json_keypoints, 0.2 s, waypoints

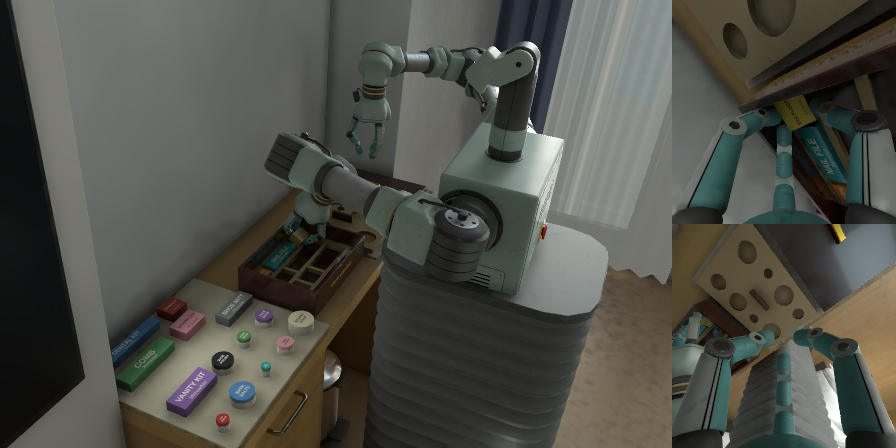R 419 -338 227, 0 0 -100, -94 -34 0, 26, tips 0 -21 147, 18 10 147, -18 10 147. L 528 -144 53, 50 -11 -86, -86 1 -51, 27, tips 0 40 147, 10 -6 146, -11 -6 146. Base. Camera -150 1165 985, 34 -78 -52, -90 -42 5
{"right": {"points": [418.7, -338.2, 347.4, 440.8, -330.1, 227.5, 397.7, -345.8, 227.3], "thumb": [0.0, -21.3, 146.7], "index": [18.1, 10.3, 146.8], "middle": [-18.0, 10.3, 146.8]}, "left": {"points": [467.4, -130.9, 156.1, 507.7, -144.3, 41.4, 547.9, -144.5, 65.1], "thumb": [0.0, 39.7, 147.0], "index": [10.4, -5.9, 146.3], "middle": [-11.0, -5.8, 146.3]}, "base": [0.0, 0.0, 0.000]}

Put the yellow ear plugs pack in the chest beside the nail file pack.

{"right": {"points": [418.8, -338.0, 347.4, 441.0, -329.9, 227.5, 397.6, -345.6, 227.3], "thumb": [0.0, -21.8, 146.9], "index": [18.4, 10.3, 146.9], "middle": [-18.4, 10.4, 146.9]}, "left": {"points": [467.4, -130.9, 156.2, 505.1, -144.3, 40.1, 550.4, -144.6, 66.7], "thumb": [0.0, 44.7, 147.0], "index": [12.4, -6.9, 146.3], "middle": [-12.0, -7.8, 146.3]}}
